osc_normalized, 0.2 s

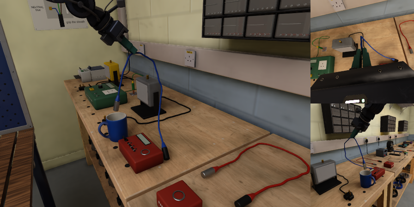R 115 694 1217, -6 71 -70, 100 9 0, 5. Camera 805 407 1298, -82 44 -37, 49 87 -5

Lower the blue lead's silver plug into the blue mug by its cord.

[-0.002, -0.005, 0.000, 0.000, 0.000, 0.000, 1.00]
